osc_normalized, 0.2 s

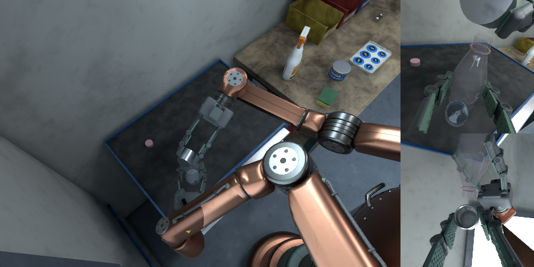R 616 163 237, -18 91 -38, -89 -31 -34, 42. L 615 163 108, 69 -63 -36, -67 -74 0, 61. Camera 332 338 985, 37 -29 -88, -67 -74 -3

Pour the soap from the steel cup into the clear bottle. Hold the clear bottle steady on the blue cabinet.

[-0.010, 0.021, 0.007, -0.205, -0.085, -0.001, 0.50, 0.000, 0.000, 0.000, 0.000, 0.000, 0.000, 0.14]
